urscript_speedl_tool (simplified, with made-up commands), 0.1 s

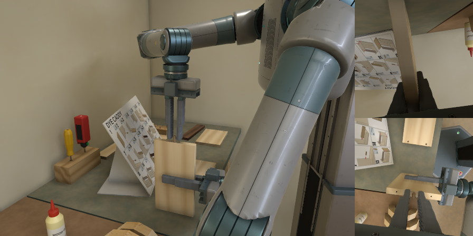R -6 277 724, -1 100 0, 93 1 -36, 17. L -28 419 731, -94 0 35, -35 0 -94, 15. Base. Camera 538, 0 30 95, 100 0 0

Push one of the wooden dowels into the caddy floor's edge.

right: speedl(in_tool([0.005, 0.002, -0.027, 0.00, 0.00, 0.00]), a=5)
right: rq_move(221)
left: speedl(in_tool([0.000, 0.000, 0.000, 0.00, 0.00, 0.00]), a=5)
left: rq_move(255)
set_base([0.000, 0.000, 0.00])
